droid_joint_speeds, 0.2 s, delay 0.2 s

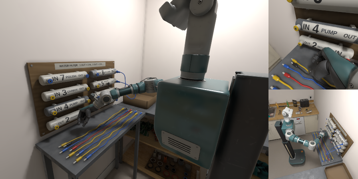R joints 80 29 -97 84 75 -32 58, 623 71 84, -16 52 -84, 97 24 -4, 11, tips 14 28 124, 15 65 126, 6 43 74, -10 40 66, -21 39 59. Torso joints 692. Base. Camera -34 412 505, 58 -77 -27, -79 -61 5

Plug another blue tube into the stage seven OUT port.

[0.01, -0.03, 0.00, 0.01, -0.06, -0.02, 0.07, 0.89, 0.000, 0.000, 0.000, 0.000, 0.000, 0.000, 0.000, 0.000, 0.000, 0.000, 0.000, 0.000, 0.000, 0.000, 0.000, 0.000, -0.036, 0.076, 0.00]
